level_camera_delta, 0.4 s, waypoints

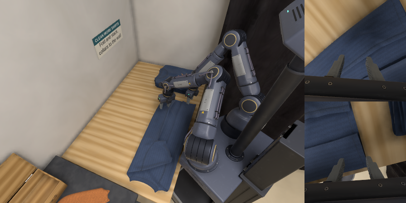R 241 911 830, -4 100 -2, 59 4 81, 48. L 49 893 765, -13 99 2, 90 11 42, 48. Base. Camera 980, -3 74 67, 100 5 0

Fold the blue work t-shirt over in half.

R513507497501473495500 L518514586502446491500 B500500500
